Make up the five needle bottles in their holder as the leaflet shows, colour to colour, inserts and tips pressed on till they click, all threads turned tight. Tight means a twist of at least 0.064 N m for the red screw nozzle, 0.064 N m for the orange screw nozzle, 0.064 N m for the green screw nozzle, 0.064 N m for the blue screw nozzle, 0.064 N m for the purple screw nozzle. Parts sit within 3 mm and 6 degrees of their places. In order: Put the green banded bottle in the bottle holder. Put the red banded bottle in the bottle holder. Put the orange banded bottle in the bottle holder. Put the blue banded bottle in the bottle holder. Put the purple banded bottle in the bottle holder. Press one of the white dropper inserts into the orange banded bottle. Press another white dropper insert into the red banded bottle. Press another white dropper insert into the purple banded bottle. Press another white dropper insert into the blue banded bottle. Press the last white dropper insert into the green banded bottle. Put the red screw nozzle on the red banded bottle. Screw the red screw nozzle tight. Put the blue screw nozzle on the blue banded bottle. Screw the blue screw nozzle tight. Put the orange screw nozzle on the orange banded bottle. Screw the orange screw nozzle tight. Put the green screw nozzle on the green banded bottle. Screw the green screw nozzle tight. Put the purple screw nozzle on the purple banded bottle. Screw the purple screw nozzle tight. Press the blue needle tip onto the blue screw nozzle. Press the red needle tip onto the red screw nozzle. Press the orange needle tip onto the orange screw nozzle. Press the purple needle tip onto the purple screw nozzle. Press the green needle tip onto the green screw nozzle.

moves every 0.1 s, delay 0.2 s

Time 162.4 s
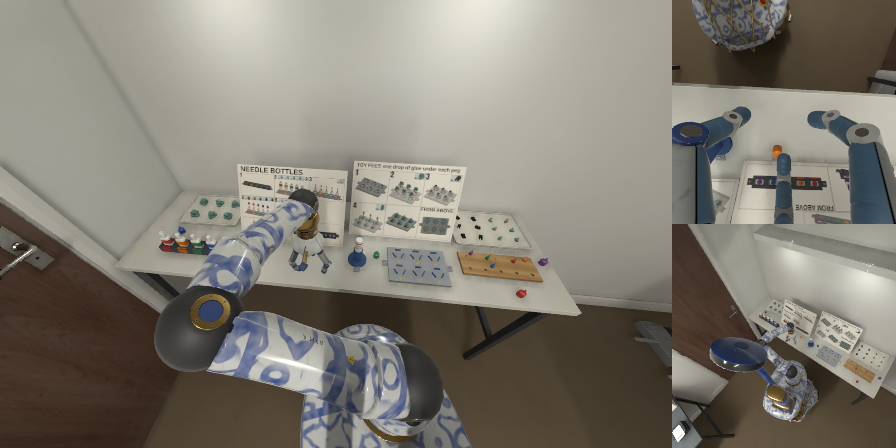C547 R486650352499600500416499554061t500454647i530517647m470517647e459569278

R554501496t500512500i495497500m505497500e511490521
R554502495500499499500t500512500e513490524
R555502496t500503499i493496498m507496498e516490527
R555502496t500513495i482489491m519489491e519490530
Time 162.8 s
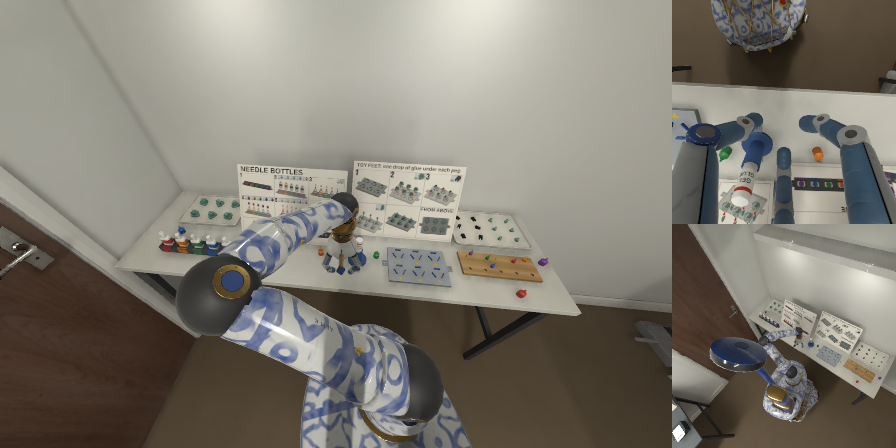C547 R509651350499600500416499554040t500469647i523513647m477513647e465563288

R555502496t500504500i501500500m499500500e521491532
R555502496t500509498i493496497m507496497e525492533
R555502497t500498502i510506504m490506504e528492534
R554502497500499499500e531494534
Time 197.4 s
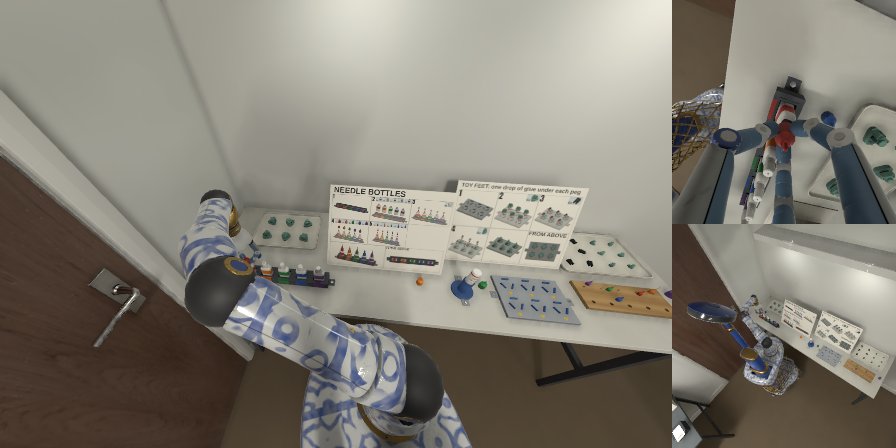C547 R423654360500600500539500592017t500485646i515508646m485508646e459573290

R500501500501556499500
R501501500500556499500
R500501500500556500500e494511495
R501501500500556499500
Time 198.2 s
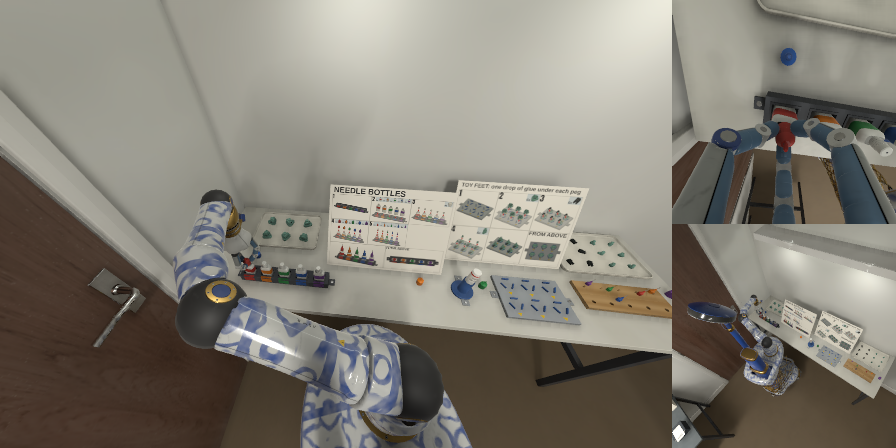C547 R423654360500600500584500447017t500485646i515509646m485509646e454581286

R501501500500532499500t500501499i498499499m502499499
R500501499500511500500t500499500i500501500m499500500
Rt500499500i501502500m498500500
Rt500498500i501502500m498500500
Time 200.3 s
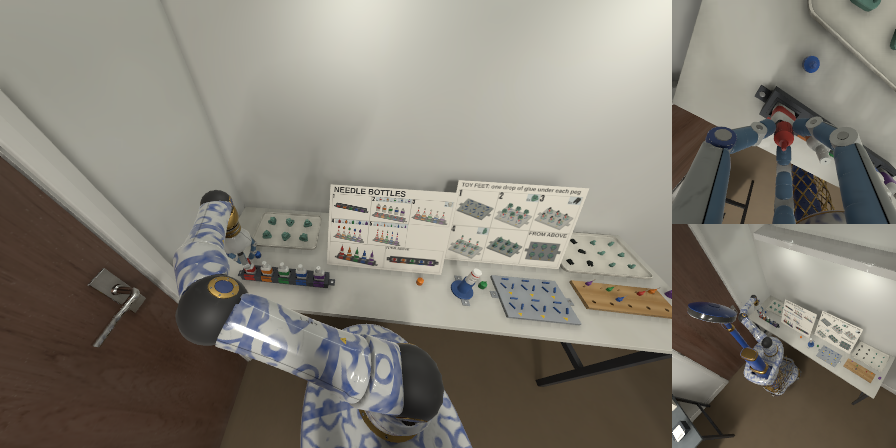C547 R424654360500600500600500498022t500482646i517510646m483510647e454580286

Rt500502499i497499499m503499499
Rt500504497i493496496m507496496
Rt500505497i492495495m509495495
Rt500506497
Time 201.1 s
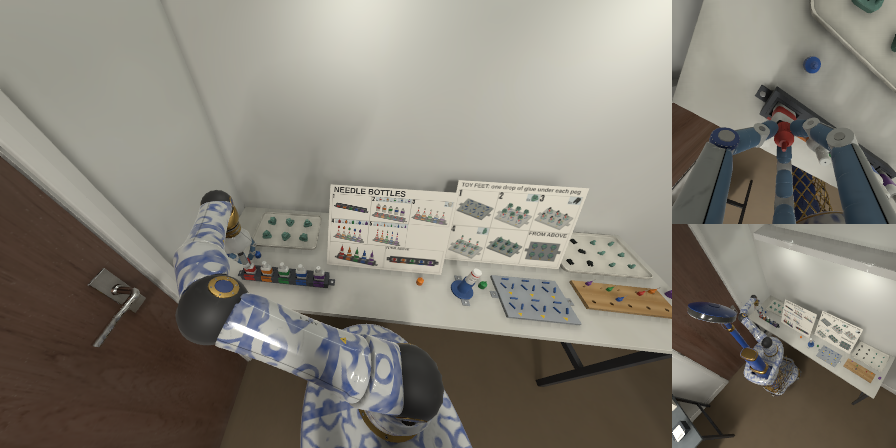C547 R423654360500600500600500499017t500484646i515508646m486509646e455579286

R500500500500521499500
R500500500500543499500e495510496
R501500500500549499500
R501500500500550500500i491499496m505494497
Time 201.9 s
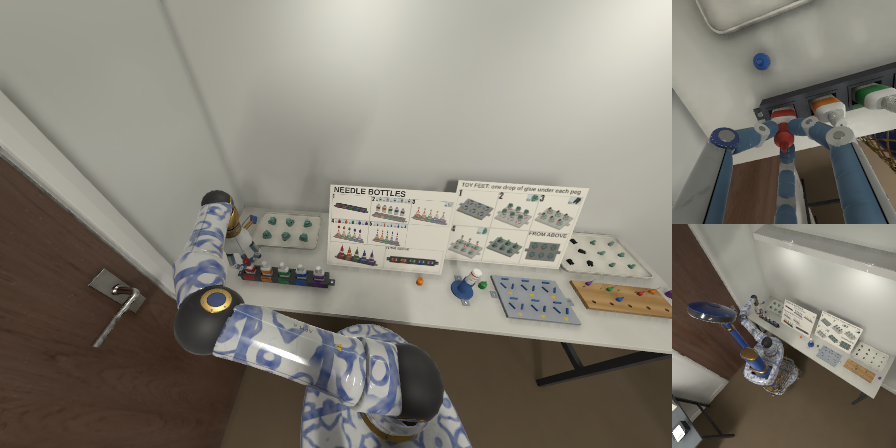C547 R424654360500600500547500412017t500484646i515505645m487512646e452586284

Ri491504497m503487496
hold
R500500500500497500500
R500500500500484500500i493499497m505493496
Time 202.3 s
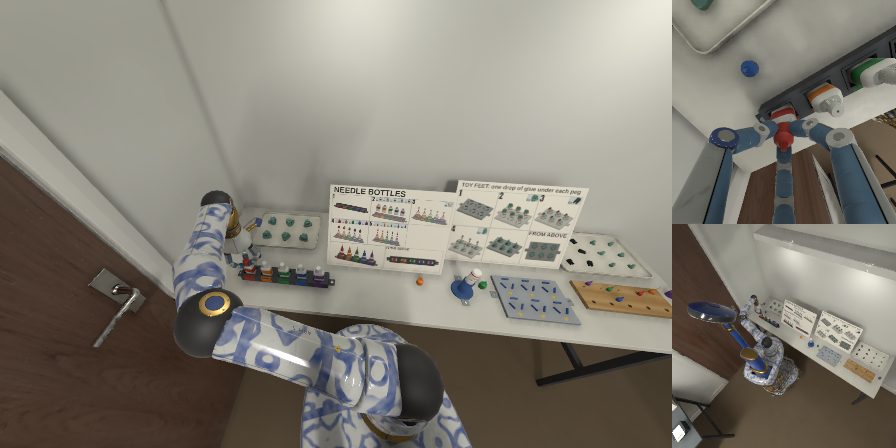C547 R424654359500600500539500408017t500483646i514508646m485508646e452586284

R500500500500472500500t500505498i495498498m504495498
R500500500500479500500t500502499i499499499m502499499
Rt500499500i501499500m501501500
Rt500498500i502500500m500502500
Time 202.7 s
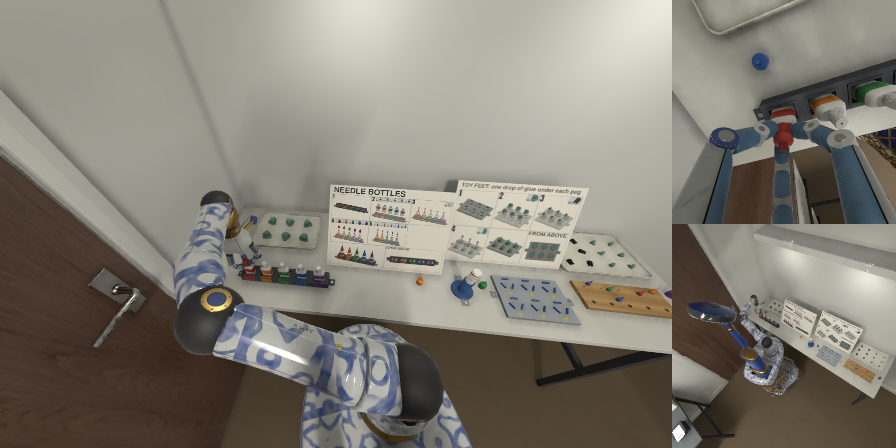C547 R423655359500600500562500422018t500484646i513510645m483506646e452584284

Rt500498500i502500500m499501500
Rt500498500i503501500m498501500
Rt500497500i503502500m497502500
Rt500497500i503501500
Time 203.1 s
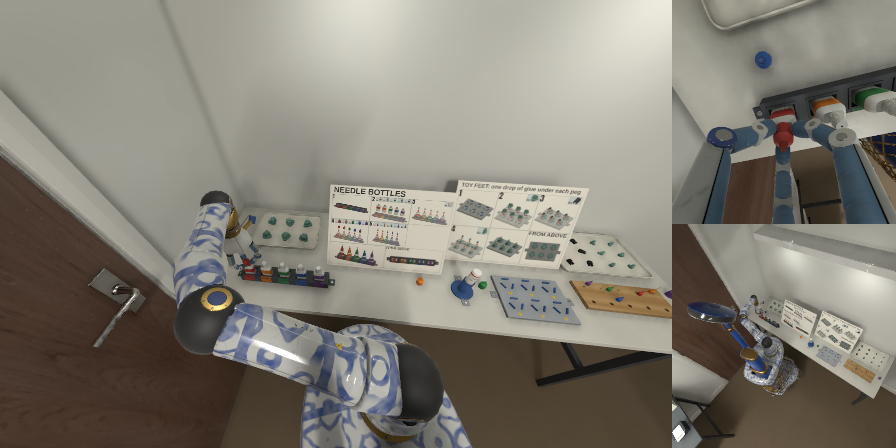C547 R424655359500600500564500423021t500481646i515510646m483508646e452584285

Rt500497500i503501501m498502500
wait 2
Ri501500500m500501500
Ri501500500
hold
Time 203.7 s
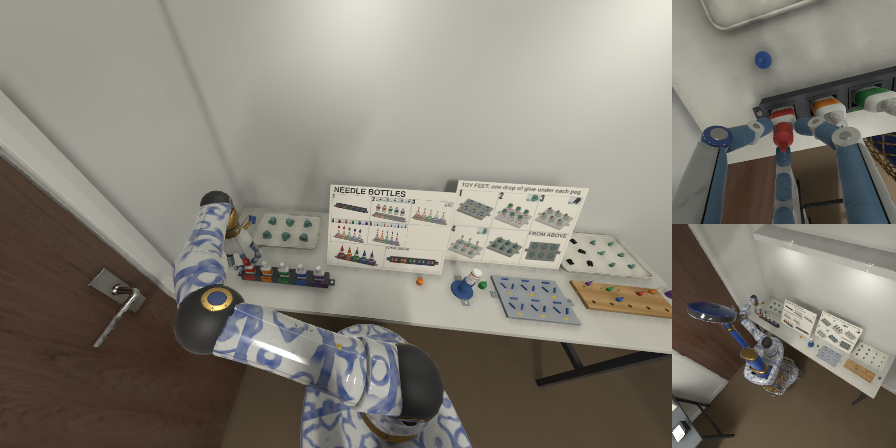C547 R424655359500600500564500423029t500477646i519511646m480511647e452584284

hold
R500490500t500499500i501501500m499501500
R500480500500497500500
R500476503500486500500
R500476507500474501500e506490509
R500482513499464501500e507494514
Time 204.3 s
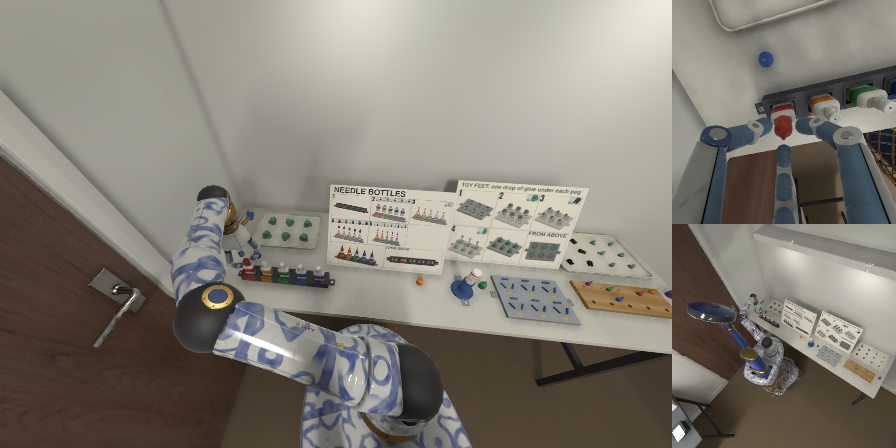C547 R424649360500600500568500426031t500476646i520512646m479512647e453582285

R500491519500457500500
R501502521500454500500
R501510519499454501500
R500514517499454501500
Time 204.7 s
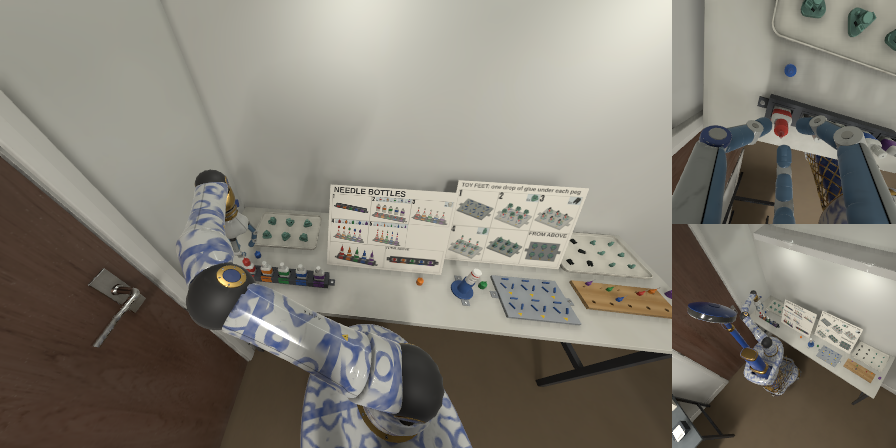C547 R424643366501600501597499476032t500476646i520512646m479512647e456579291

R500517515500454502500e503508516
R500518514500454502500e502509514
R500518513500454501500e503508515
R501519513500455501500e504508515
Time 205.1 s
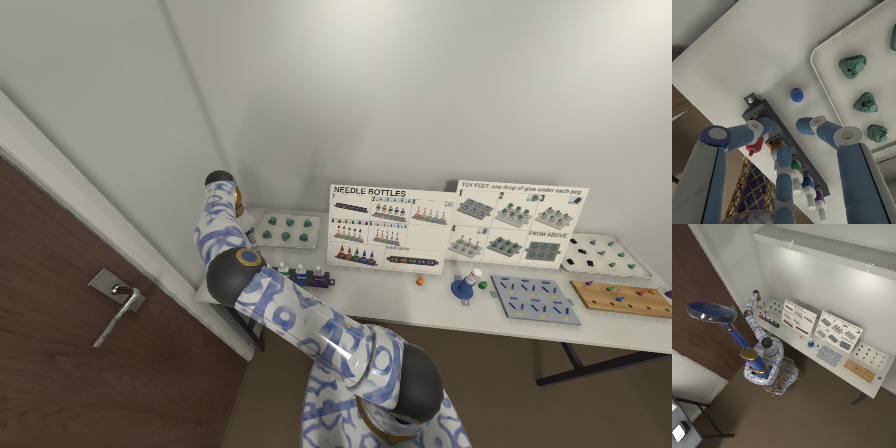C547 R424650374500600500589500546032t500476646i520512646m479512647e459581301

R501520512500455502500e504509514
R500518509500458502500
R500516505500465501500
R500509503501480501500
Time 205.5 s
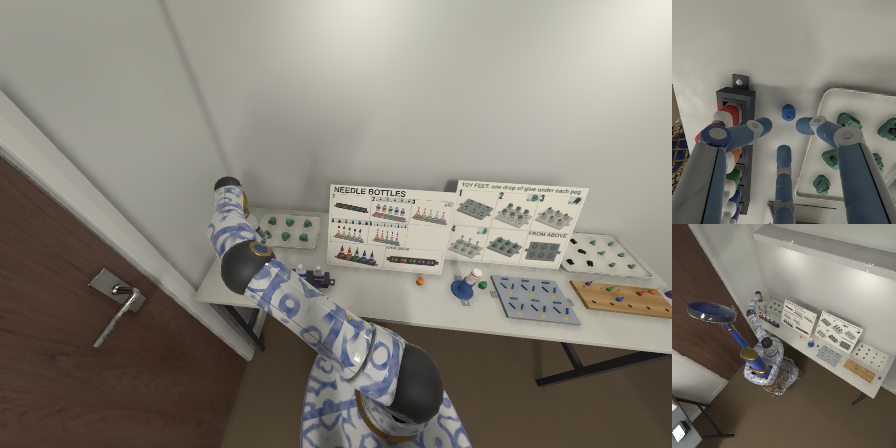C547 R424658379500600500539500592032t500476646i520512646m479512647e460586307

hold
R500499500500499500500
hold
hold
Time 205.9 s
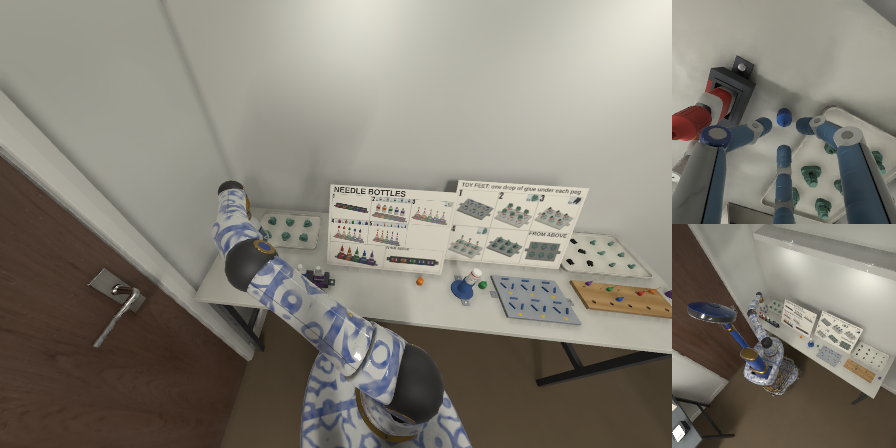C547 R424662380500600500514500599032t500476646i520512646m479512647e461587310

R502507499
R503515498
R501518498
R500518499
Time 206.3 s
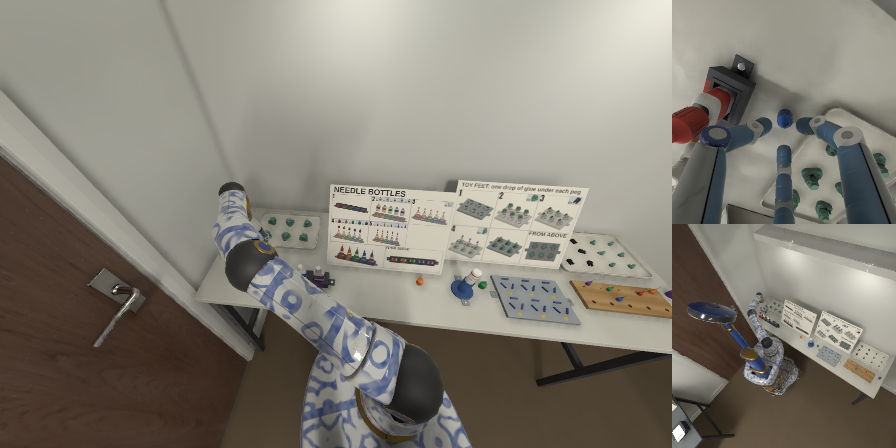C547 R424664380500600500514500599032t500476646i520512646m479512647e461587310

R500516500
R501512500
R501506500
hold
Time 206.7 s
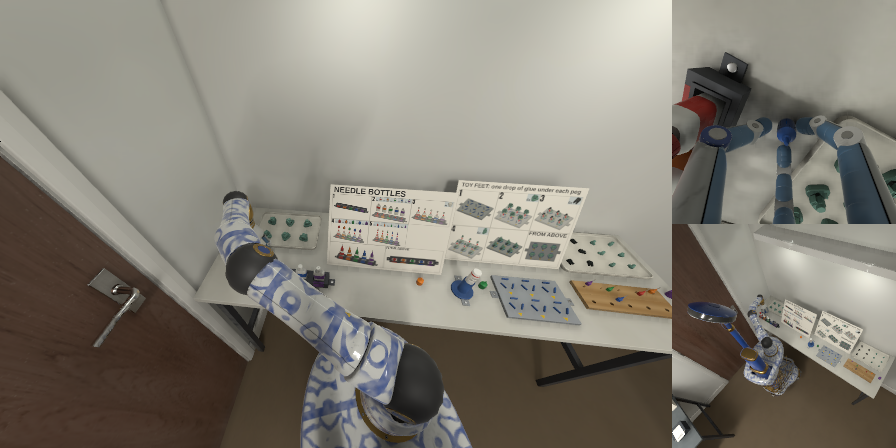C547 R424672380500600500514500599032t500476646i520512646m479512647e460590310

hold
Rt500502500i498498500m502499500
Rt500505500i496497500m504497500
hold
Rt500505500i496498500m504497500
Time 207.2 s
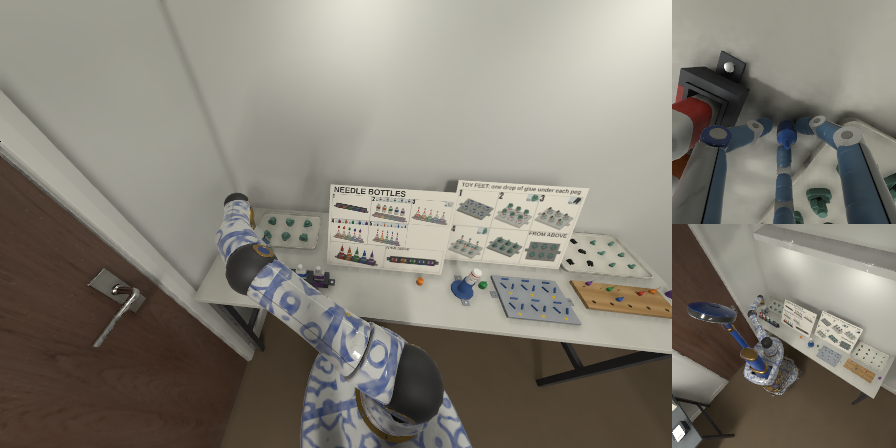C547 R424672380500600500514500599030t500477646i520512646m480512647e460591310

Rt500505500i496498500m505498500
Ri496498500m505498500
Rt500500501i498499500m502499500
Rt500503498i496497497m504497497
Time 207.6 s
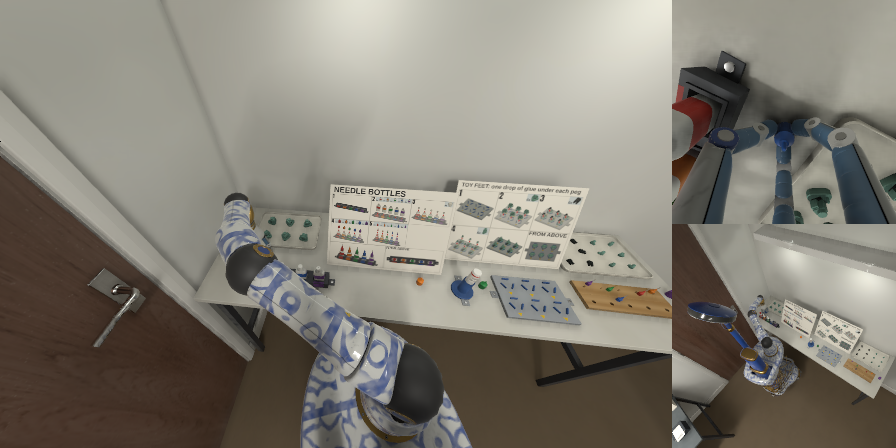C547 R424672380500600500514500599020t500483647i516509647m484509647e460591310

Rt500506497i492495495m508495495
Rt500507496i491495495
Rt500506497i492496496
hold
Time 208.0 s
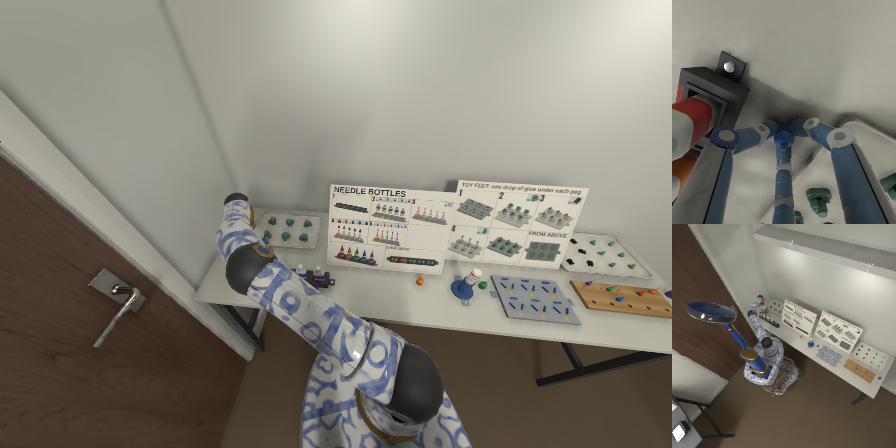C547 R424672380500600500514500599017t500484646i515508646m486508646e460591310

hold
R501494500500494500500
R503488501500485500500
R511485504500472501500e504488500
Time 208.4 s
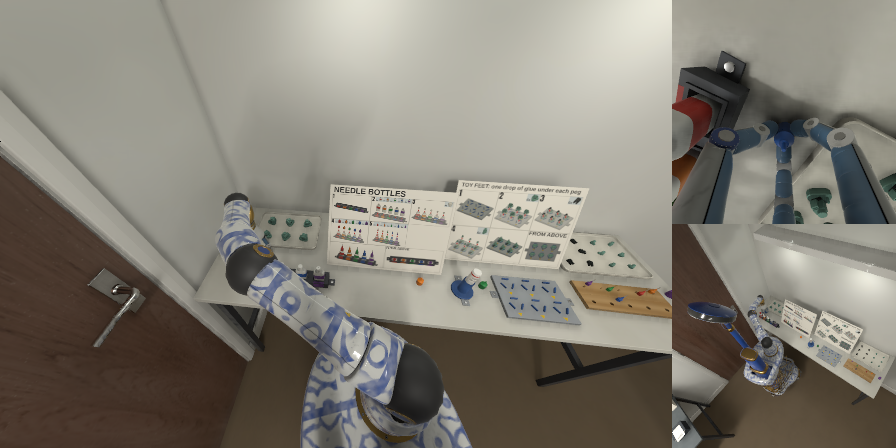C547 R424672380500600500512500599017t500484646i515508646m486508646e460591310

R519484505500460501500
R522484501500455500500
R523485497500454500500
R523485493500454500500
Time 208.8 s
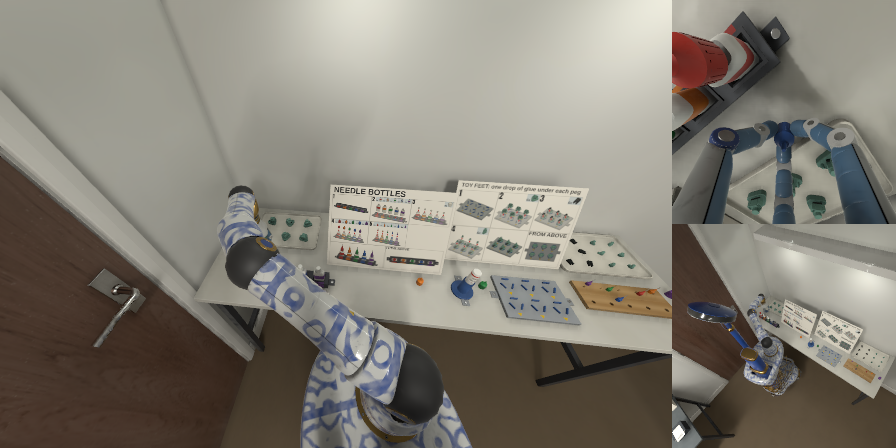C547 R430666381500600500464500593017t500484646i515508646m486508646e462585310

R522484490500455500500e512472491
R521484488500455500500e513473491
R520484487500454500500e516472492
R520484487500454500500e518472493
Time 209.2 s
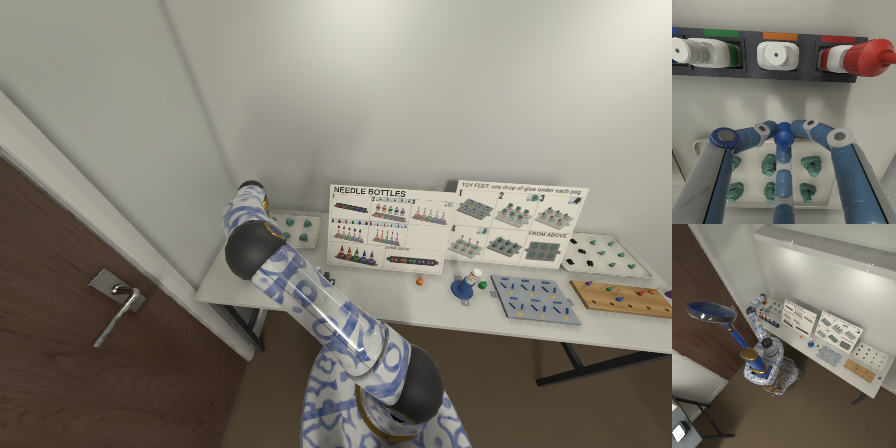C547 R440659378499600501412499548017t500484646i515508646m486508646e467572307

R520484486500454500500e520473493
R520484486500454499500e521475493
R520485485500454499500e522476493
R519485485499454500500e523477494
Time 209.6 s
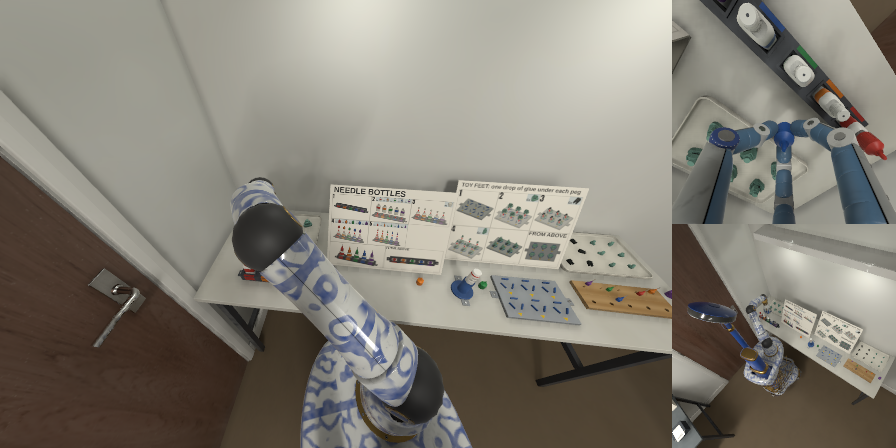C547 R450653371499600501402499479017t500484646i515508646m486508646e475559303

R519485485499455500500i492497497m506495497e524479493
R520486485500455500500e525480492
R519486484500454500500e526481492
R519487483499454500500e525483491
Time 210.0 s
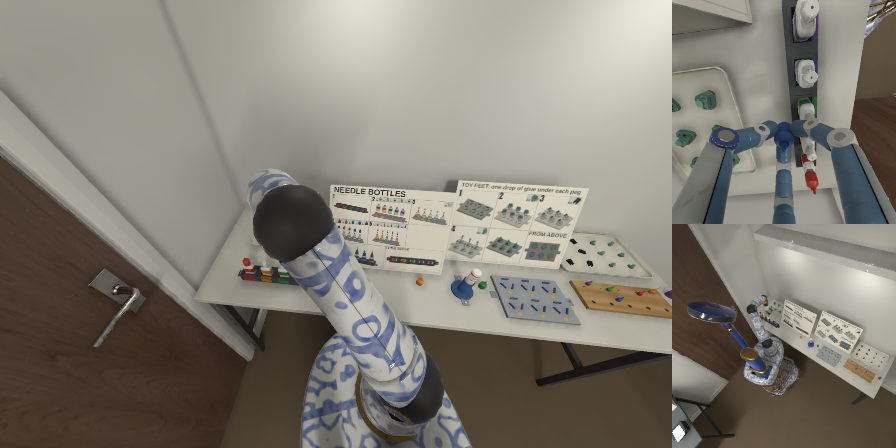C547 R458647365499600500440500420017t500484646i515508646m485508646e486548300

R519490483499456500500
R516496486500461500500
R512501489500469500500
R506503494500483499500
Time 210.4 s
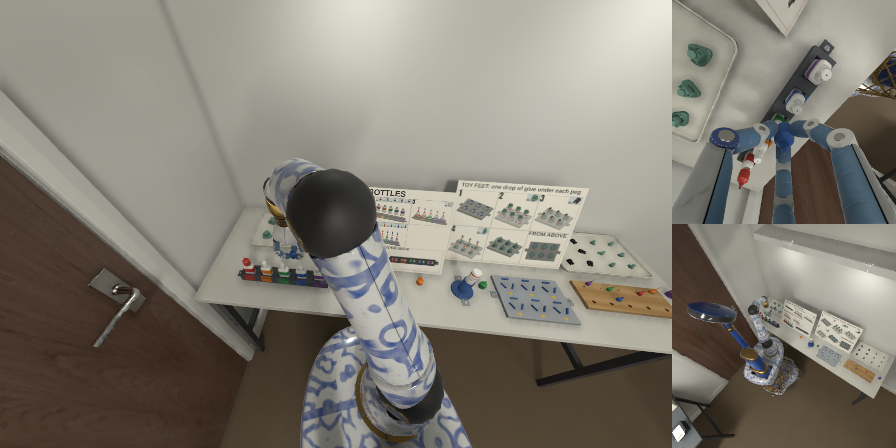C547 R467642357499600500504500400017t500484646i514509646m485508646e498540295

R502501498
R500500500499499500500
hold
Ri493495496m508496496
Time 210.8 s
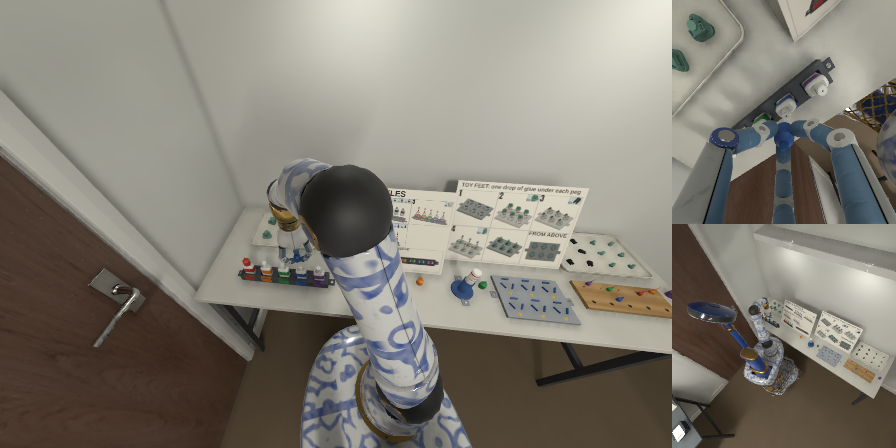C547 R469643355500600501526501403017t500484646i514509646m485508646e502538294

R501501500
R503508500
R504515501
R503517501
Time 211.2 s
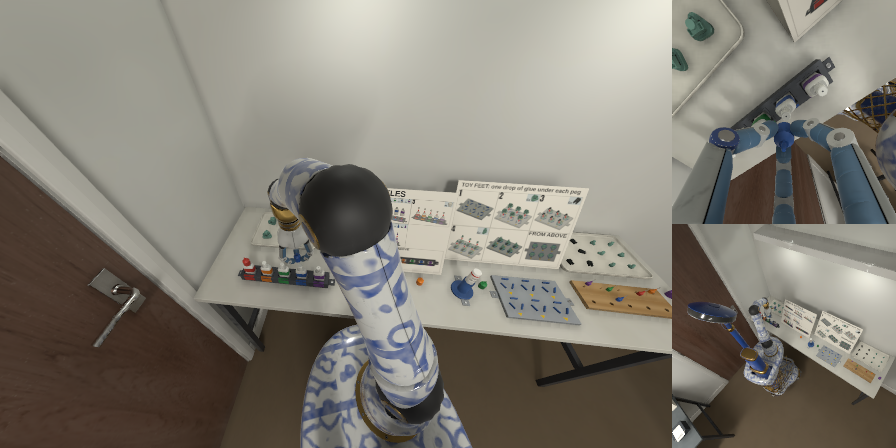C547 R469643355500600500526500404017t500484646i515508646m485508646e502538295

R502516500e499503508
R501512499e502502507
R501507500e502501505
R500505500e502501504
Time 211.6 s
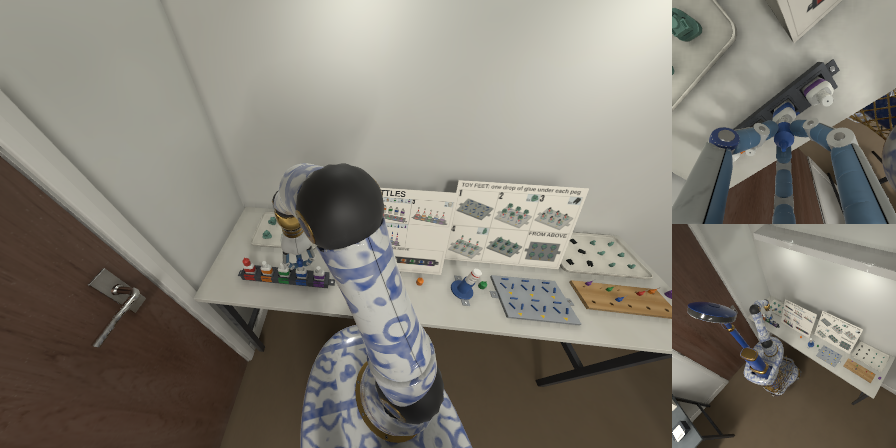C547 R471651355500600500526500404017t500484646i515508646m486508646e500540298

R500505500500504500500m506495497e501501503
R500505500500524500500
R500504499500544499500i491497497m504495499
R500503499500553499500
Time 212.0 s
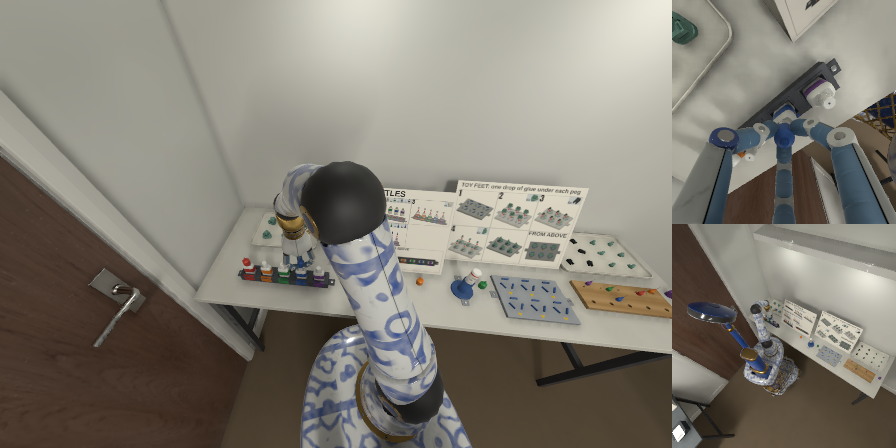C547 R470652356499600500511500401017t500484646i516507646m487508645e501541300

R501501499500555499500m506495497
R501500499500554499500e488502492
R500500499500554499500i494496497m509496496
R499499499500554499500
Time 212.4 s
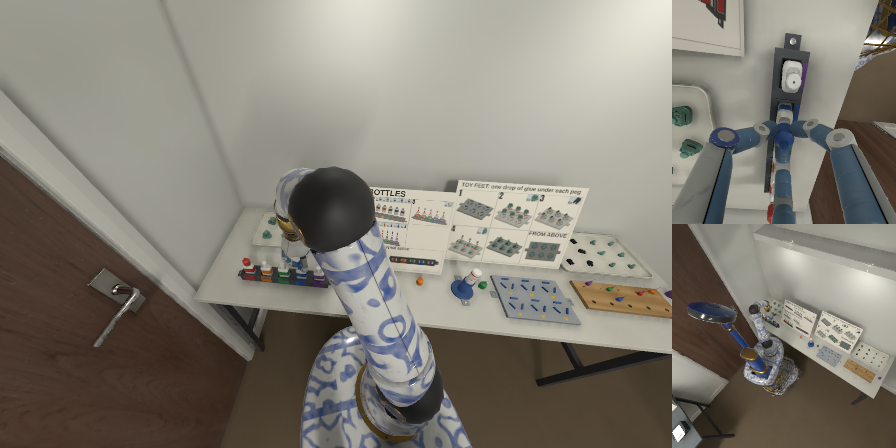C547 R471653355500600500442500418017t500484646i514509646m484507647e498541298

R500500500500554499500
R500500500500554499500e487504492
R499500500501553499500
R499500500501553499500
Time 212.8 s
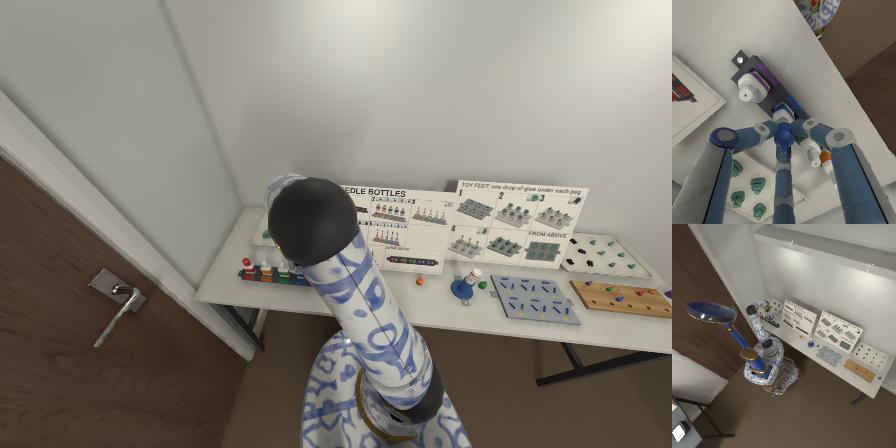C547 R471653354500600500401500488017t500484646i515508646m486508646e493542295

R500500500500554500500e486506491
R500500500500554500500
R499500500501554499500i492497496m506495496
R499500500501554499500e483508490
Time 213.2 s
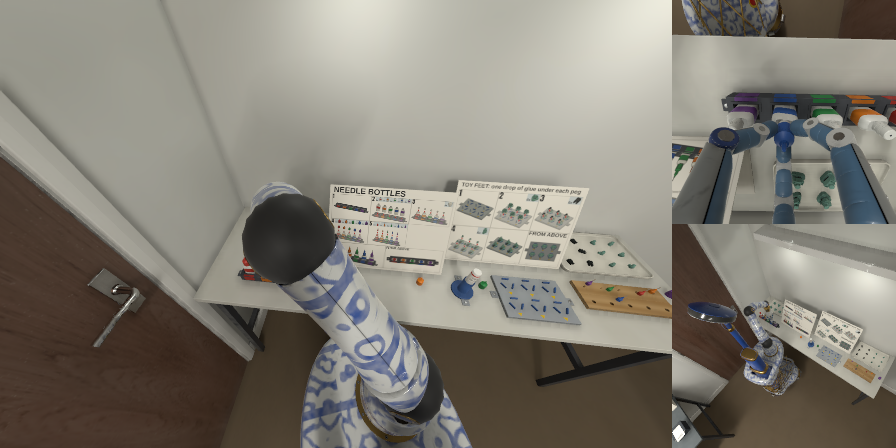C547 R470653354500600500425500566017t500484646i515508646m486508646e487544291

R499500500500554500500
R500500501500554500500e483511491
R500500501501554500500
R499500500501553499500
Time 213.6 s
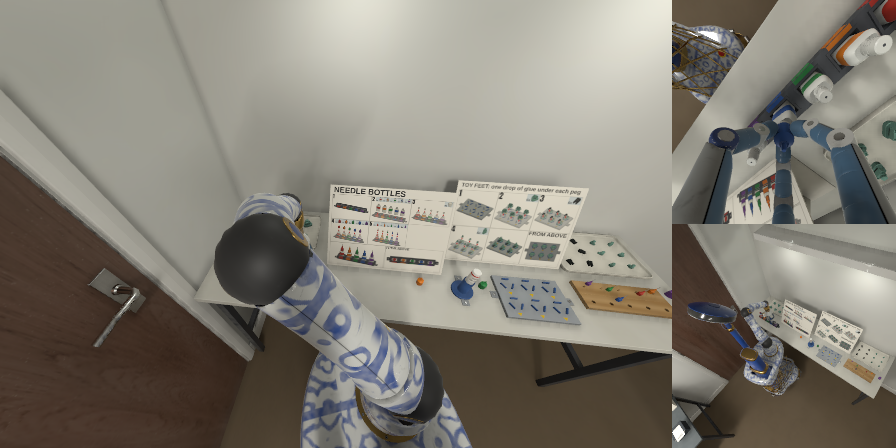C547 R470653354500600500498500600017t500484646i514508646m485508646e480548287

R500500501500553500500e481515492
R500501501500554500500
R501501501501554499500
R501500501501554500500e483518492
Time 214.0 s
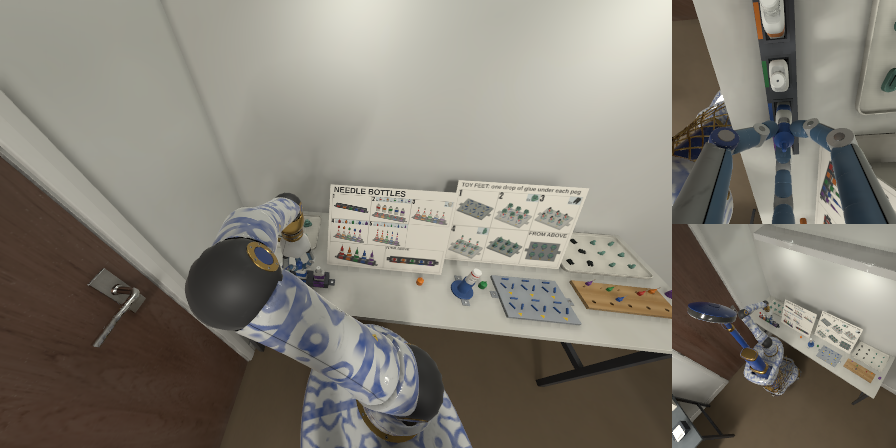C547 R470653355500600500573500569017t500484646i514508646m485508646e472554283

R501500501500554500500
R500501500500554500500
R501501500500554500500e485519495
R501500500500554500500
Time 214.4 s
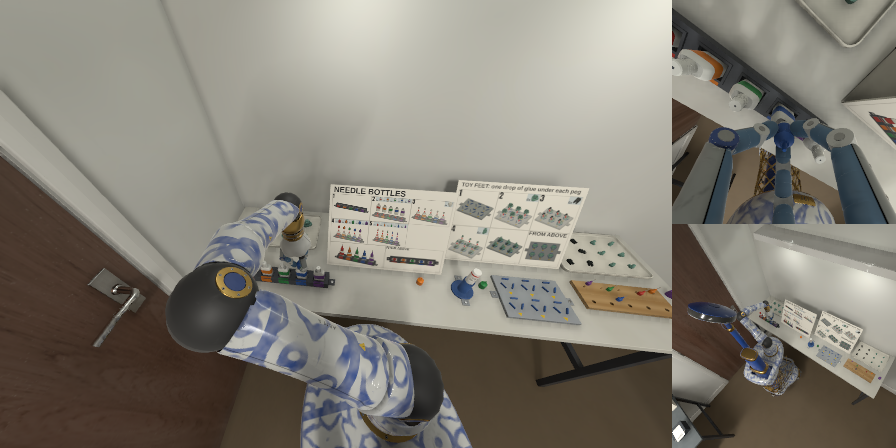C547 R470653355500600500600500491017t500484646i514508646m485508646e464562280

R501500501500554499500
R501501500500554499500e487520497
R501501500500554500500e485526496
R501501500500554500500
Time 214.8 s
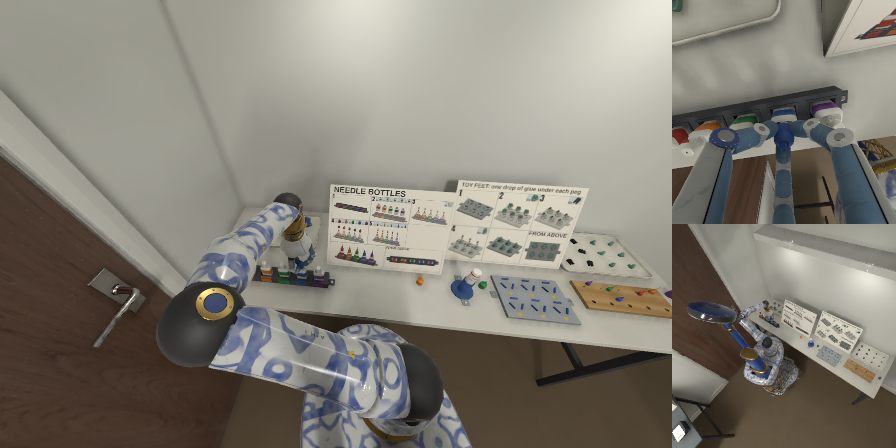C547 R470654355500600500560500420017t500484646i514508646m485508646e458570278

R501500500500551500500t500504498i495497497m506497497e490520498
R501500500500531500500t500501499i498499499m502499499
R500500500500510500500t500499500i501500500m499500500
R500500500t500499500i501501500m498500500
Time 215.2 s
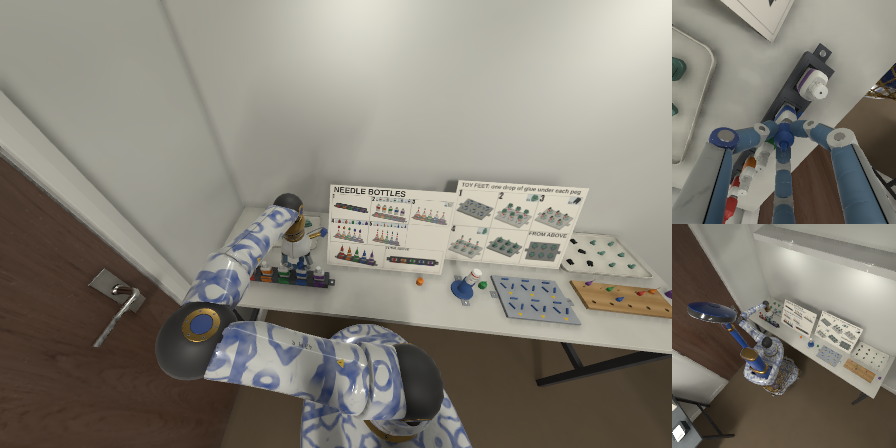C547 R470654355500600500488500401017t500484646i515508646m485508646e453580276

Rt500498500i501501500m498501500
Rt500497500i502502500m498501500
Rm498501500
hold
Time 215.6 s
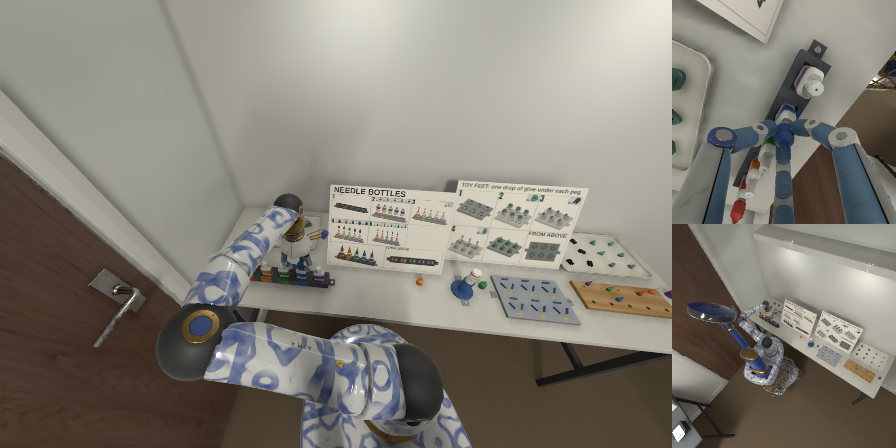C547 R470654355500600500484500401021t500482646i516509646m483509646e452581276

Rt500499500i501501500m499501500
Rt500499500i501501500
hold
Rm500501500
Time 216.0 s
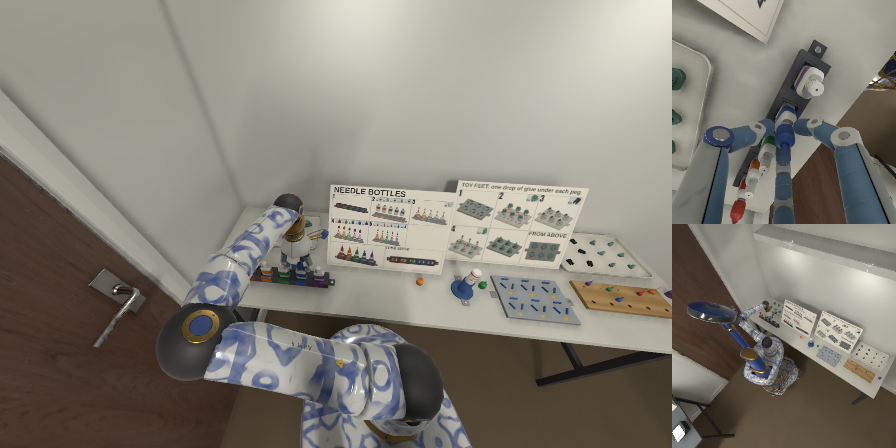C547 R470654355500600500485500401026t500479646i518511646m481510646e452581276

hold
R500500500500496500500
R499500499500477500500
R499499498500456500500
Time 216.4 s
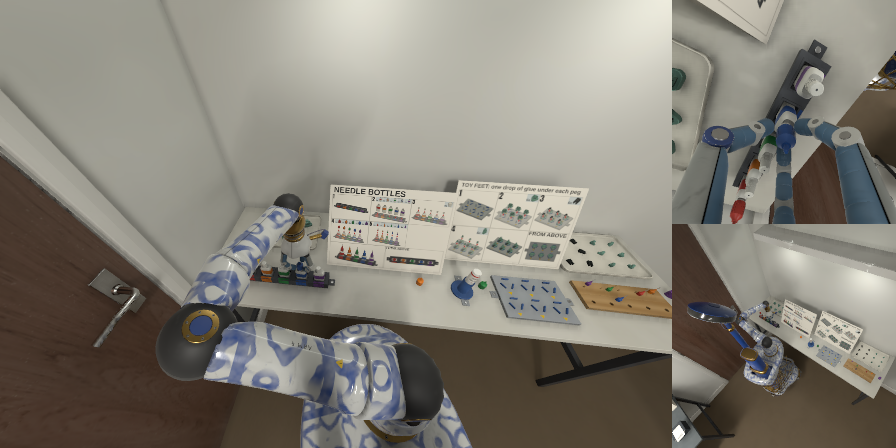C547 R470654355500600500485500401027t500479646i518511646m481511646e452581276

R500499499500447500500e508483500
R500499500500445500500
R500499500500445500500
R500499500500445500500e511483503
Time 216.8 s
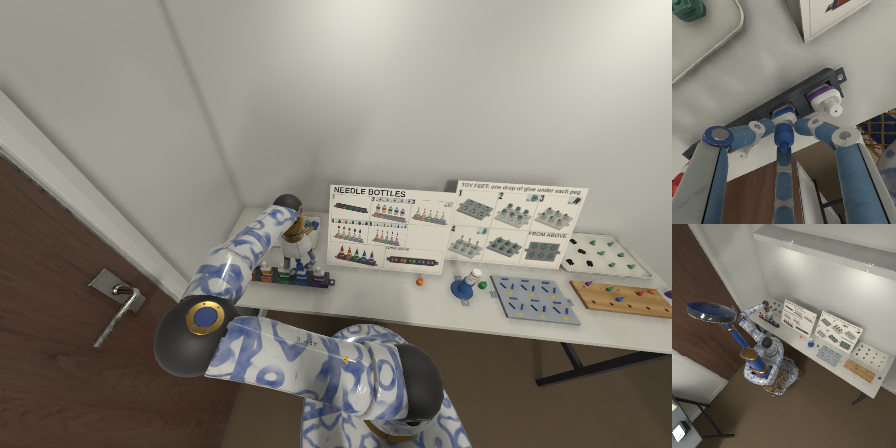C547 R470654354500600500558500419027t500479646i518511646m481511646e456573277

R500499500500446500500
R500499500500446500500
R500499500500445500500e514482505
R500500500499445500500
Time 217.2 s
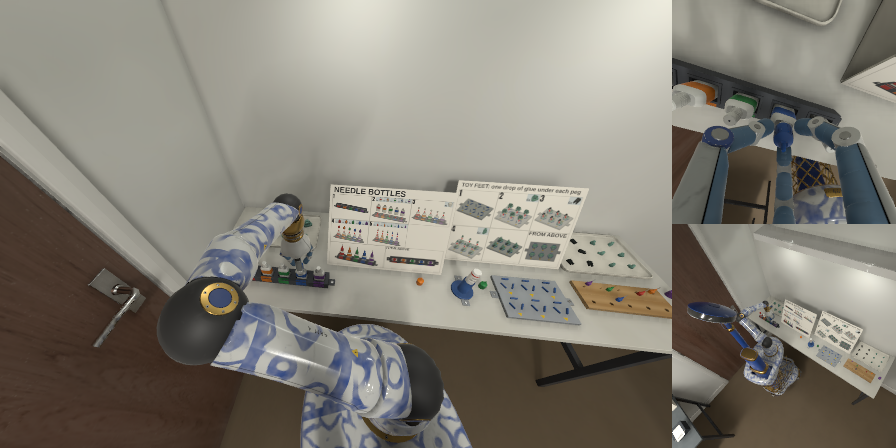C547 R470654354500600500598500479027t500479646i518511646m481511646e460567278

R500500500499446500500
R500499500500446501500e516483507
R500499499500445501500
R500499500500445500500
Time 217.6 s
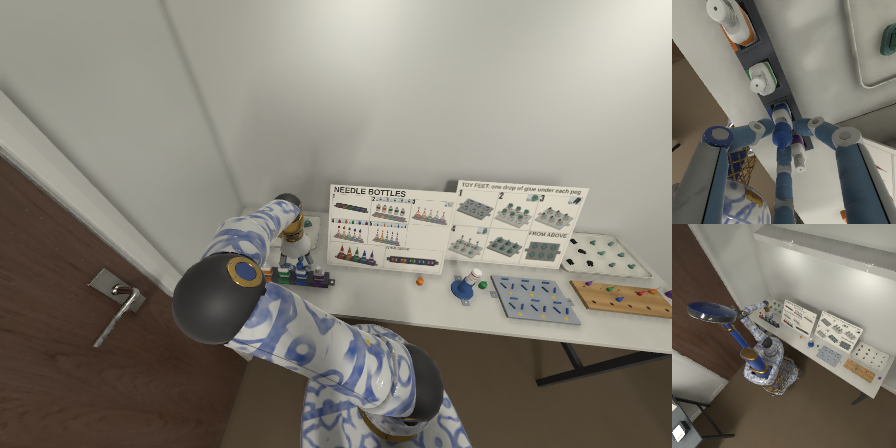C547 R470654354500600500580500560027t500479646i518511646m481511646e467558281

R501499501500446500500e517487509
R500499500499446500500
R500499499499445500500
R500499500500445501500e516489509
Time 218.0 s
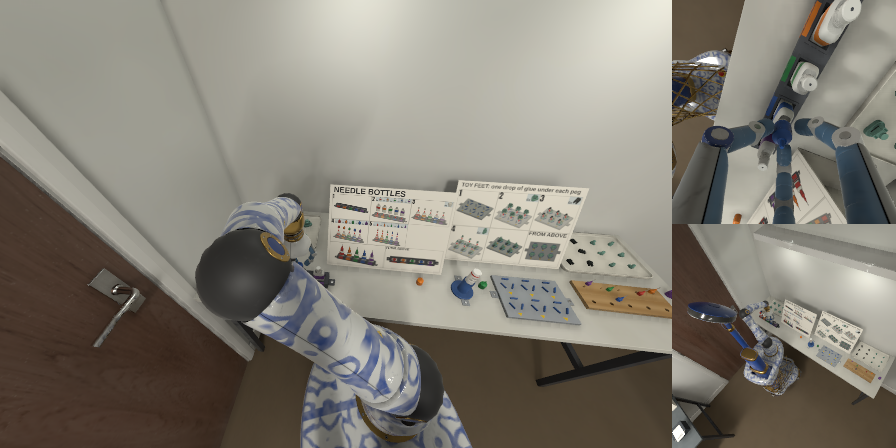C547 R470653354500600500508500600027t500479646i518511646m481511646e475551284

R500500500500446501500
R500500500499446500500
R500499500499446500500
R500499500500446501500e514494507
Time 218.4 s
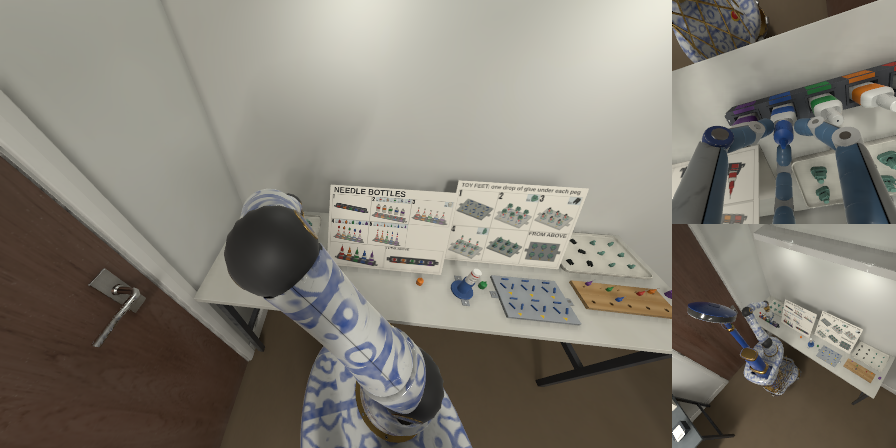C547 R470654355500600500431500572027t500479646i518511646m481511646e482547288

R500499500500446501500
R500500500500445500500
R500500500500445500500
R500499500499446501500e510497507
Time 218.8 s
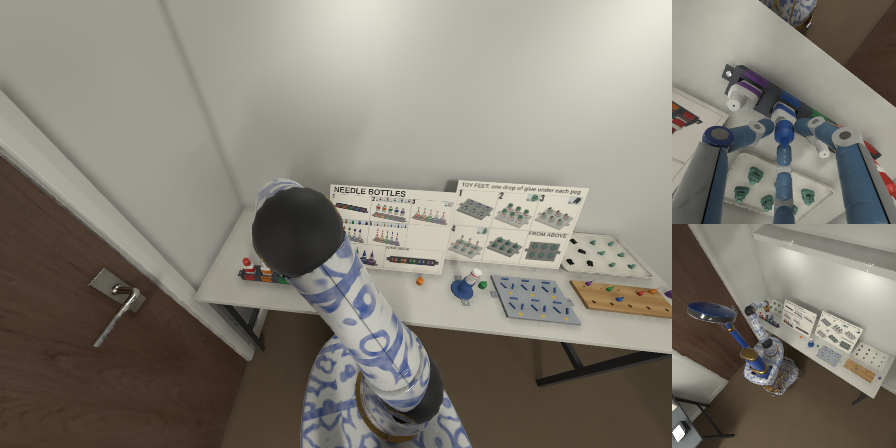C547 R470653355500600500400500496027t500479646i518511646m481511646e489544292

R500499500499446501500
R500500500500445501500
R501500500500446501500
R501499499500446501500e509498505
